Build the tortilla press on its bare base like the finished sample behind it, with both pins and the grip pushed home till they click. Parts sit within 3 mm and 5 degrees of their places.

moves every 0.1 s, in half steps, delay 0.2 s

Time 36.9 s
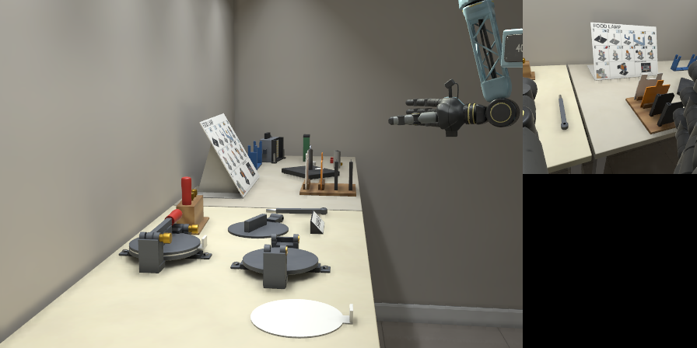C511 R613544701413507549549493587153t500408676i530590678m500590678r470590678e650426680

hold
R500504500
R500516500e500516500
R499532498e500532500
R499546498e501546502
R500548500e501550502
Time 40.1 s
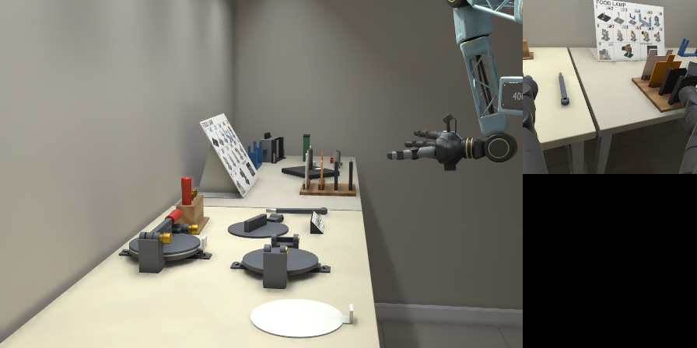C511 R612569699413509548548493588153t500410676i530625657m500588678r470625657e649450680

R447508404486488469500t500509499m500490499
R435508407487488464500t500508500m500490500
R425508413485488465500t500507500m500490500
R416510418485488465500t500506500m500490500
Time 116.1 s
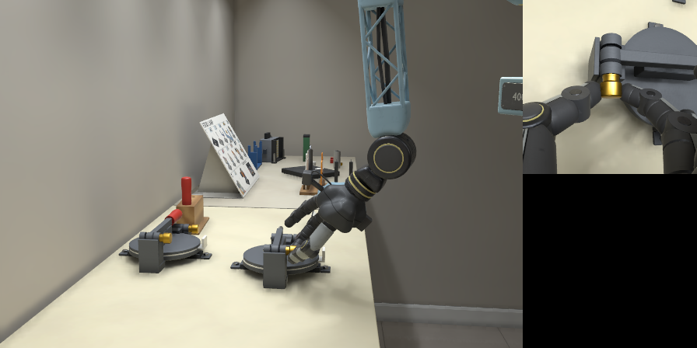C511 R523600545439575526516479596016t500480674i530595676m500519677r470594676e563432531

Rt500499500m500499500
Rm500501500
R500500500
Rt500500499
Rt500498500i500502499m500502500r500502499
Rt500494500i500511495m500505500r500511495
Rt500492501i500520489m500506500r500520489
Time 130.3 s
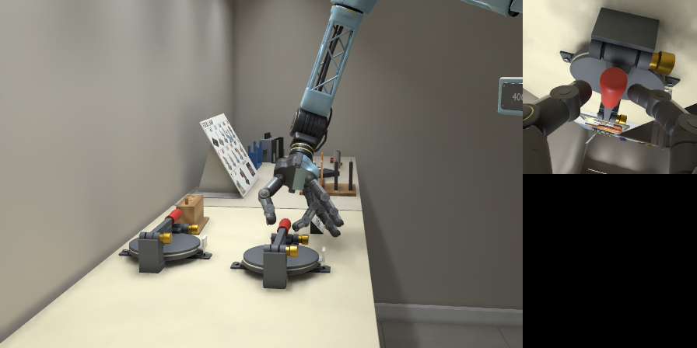C511 R519596597476574438597520487039t500468676i530624657m500530678r470624657e580439633

R538430528e544436505
R545424528e550432503
R544426526e547434495
R536440521i500502498e537448491
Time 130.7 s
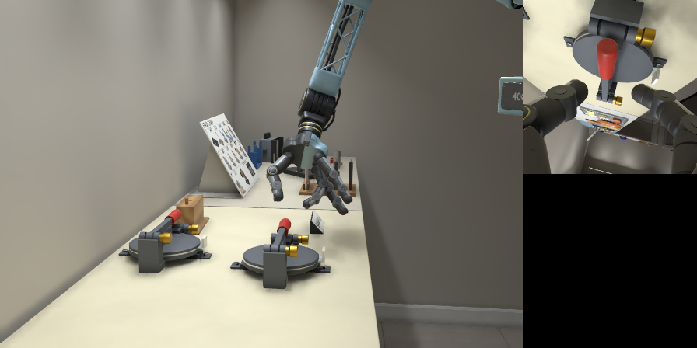C511 R526582603476575438597521487049t500463676i530623658m500535678r470624657e587427633

R526456514e527462492
R514478508e513480495
R503494503e504494499
R500500500e498502501
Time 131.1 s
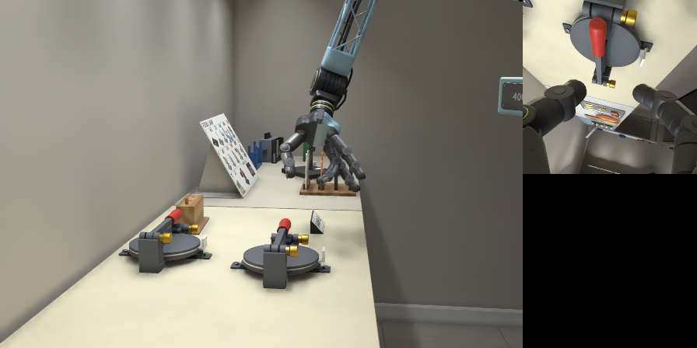C511 R533571607476575438597521487050t500462676i530623659m500536678r470624657e596415632

hold
hold
hold
hold
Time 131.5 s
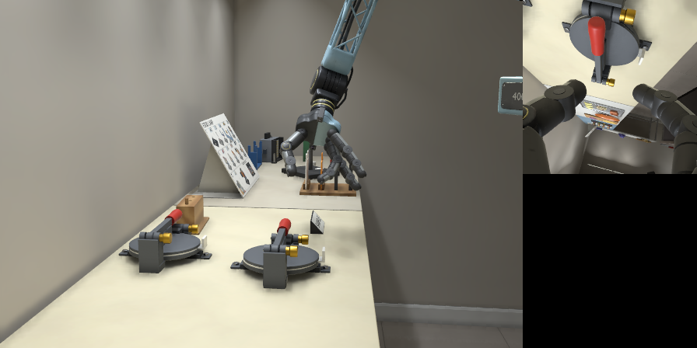C511 R533570607476574437597520487051t500462676i530623659m500536678r470624657e596414632

hold
hold
hold
hold
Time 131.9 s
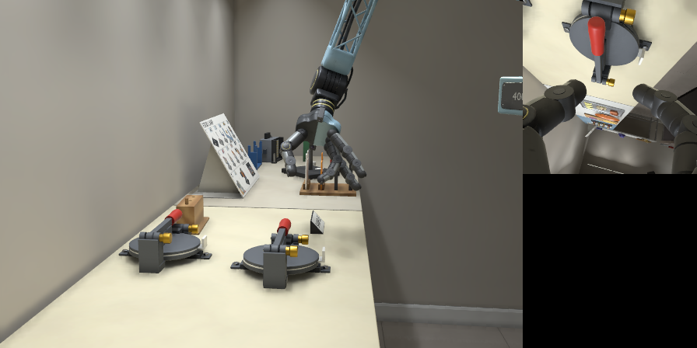C511 R533570607476574437597520487051t500462676i530623659m500536678r470624657e596414632

hold
hold
hold
hold
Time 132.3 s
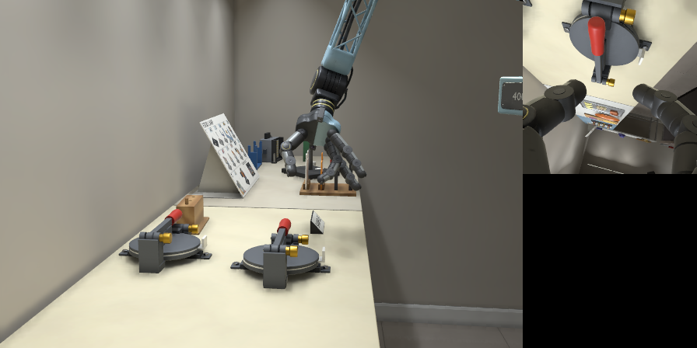C511 R533570607476574437597520487051t500462676i530623659m500536678r470624657e596414632

done
